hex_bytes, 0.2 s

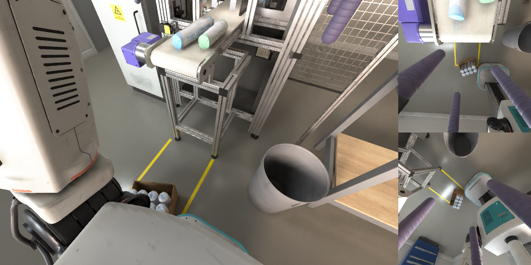R 215 81 242, 0 100 0, 88 0 -48, 116. L -135 133 618, -1 100 8, 96 3 -27, 104. Head 29 53. Camera 1265, 0 80 60, 100 0 0

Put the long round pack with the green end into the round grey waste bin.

80080080080080080000099691693C81887866D1A8800800
